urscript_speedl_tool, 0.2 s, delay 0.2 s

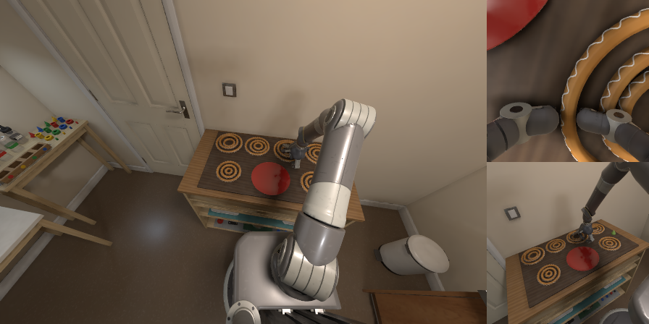R 324 854 663, -1 99 14, -9 -14 99, 16, tips 0 -21 157, 30 125 157, 0 18 160, -30 125 157. Base. Camera 871, 0 79 61, 100 0 0

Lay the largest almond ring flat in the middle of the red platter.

speedl(in_tool([0.000, 0.000, 0.000, 0.00, 0.00, 0.00]), a=5)
rq_move(246)
set_thumb([0.000, 0.008, 0.003])
set_index([0.000, 0.000, 0.000])
set_middle([0.000, 0.005, -0.005])
set_ring([0.000, 0.000, 0.000])
set_base([0.000, 0.000, 0.00])
